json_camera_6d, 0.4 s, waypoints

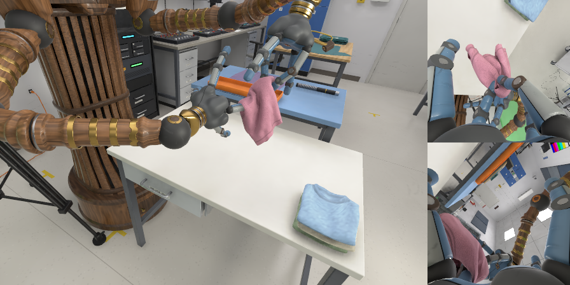R 52 -160 724, 53 -48 70, -4 -84 -54, 195, tips 0 -141 158, 125 0 171, 0 140 161, -110 0 179. L 164 -168 625, -33 89 31, 67 45 -59, 0, tips 0 9 180, 115 0 177, 0 -11 182, -116 0 177. Base. Camera 1231, 6 -82 -57
{"right": {"position": [0.052, -0.160, 0.724], "rotation": [-0.850, -0.253, 0.462, -0.044, -0.840, -0.540], "gripper": 0.195, "thumb": [0.000, -0.141, 0.158], "index": [0.125, 0.000, 0.171], "middle": [0.000, 0.140, 0.161], "ring": [-0.110, 0.000, 0.179]}, "left": {"position": [0.164, -0.168, 0.625], "rotation": [0.665, -0.016, 0.747, 0.672, 0.449, -0.589], "gripper": 0.000, "thumb": [0.000, 0.009, 0.180], "index": [0.115, 0.000, 0.177], "middle": [0.000, -0.011, 0.182], "ring": [-0.116, 0.000, 0.177]}, "base": [0.000, 0.000, 0.000]}

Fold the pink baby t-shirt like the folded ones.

{"right": {"position": [0.052, -0.160, 0.724], "rotation": [-0.849, -0.249, 0.466, -0.057, -0.834, -0.550], "gripper": 0.195, "thumb": [0.000, -0.142, 0.158], "index": [0.125, 0.000, 0.171], "middle": [0.000, 0.140, 0.160], "ring": [-0.110, 0.000, 0.179]}, "left": {"position": [0.151, -0.168, 0.616], "rotation": [0.668, -0.020, 0.744, 0.672, 0.445, -0.592], "gripper": 0.000, "thumb": [0.000, -0.020, 0.159], "index": [0.116, 0.000, 0.177], "middle": [0.000, 0.032, 0.148], "ring": [-0.116, 0.000, 0.177]}, "base": [0.000, 0.000, 0.000]}
